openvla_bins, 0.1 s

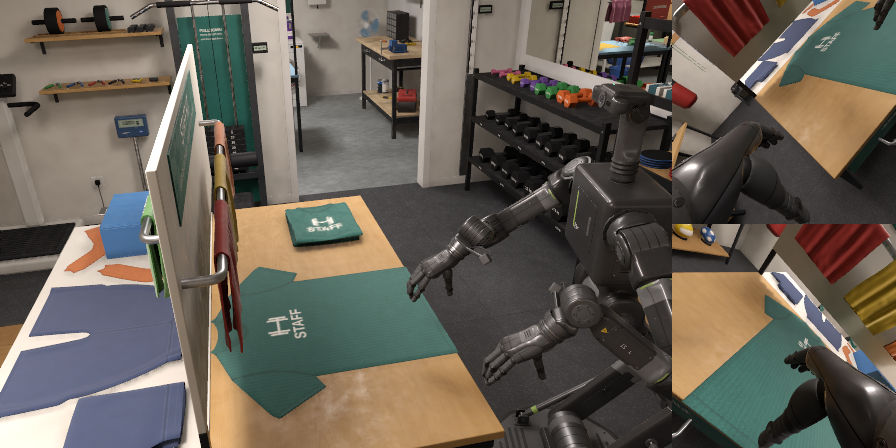R 278 205 1575, -9 87 49, -95 7 -30, 96, tips 15 -12 123, 21 106 124, 4 106 125, -13 107 122, -28 104 102. L 394 330 1194, 4 89 45, 99 1 -10, 96, tips 15 12 123, 21 -106 124, 4 -106 125, -13 -107 122, -28 -104 102. Base. Camera 1837, -3 -90 -44

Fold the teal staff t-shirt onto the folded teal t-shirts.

131 130 131 124 137 126 255 128 128 128 128 128 128 128 128 128 128 128 128 128 128 128 128 128 128 128 128 128 255 128 128 128 128 128 128 128 128 128 128 128 128 128 128 128 128 128 128
